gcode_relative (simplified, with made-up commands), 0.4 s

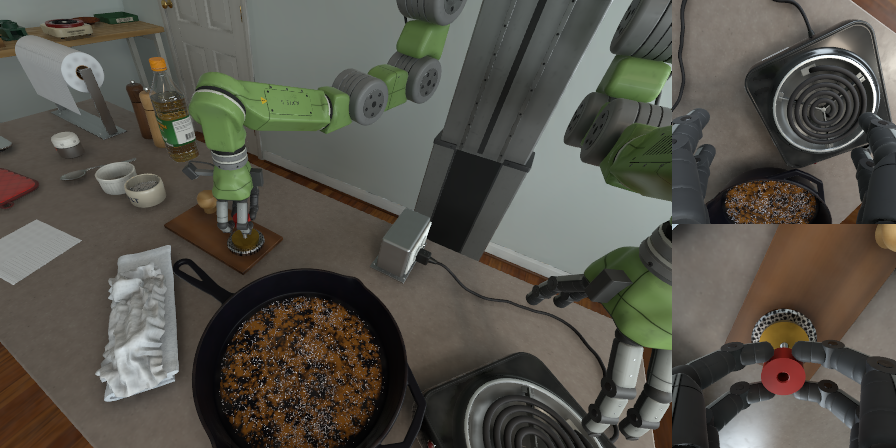R 540 -352 71, 0 0 -100, -86 -51 0, 13, tips 19 -15 130, 18 14 130, -18 14 130, -18 -15 131. L 569 214 190, 0 0 -100, 89 46 0, 126, tips 18 74 147, 18 -74 147, -18 -74 147, -18 74 147. Base. Camera 871 50 523, -66 -36 -67, -52 85 6

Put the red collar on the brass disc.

T1 G91 G1 X-2.1 Y-0.1 Z-11.6 A0.0 B0.0 C0.0 S0.0
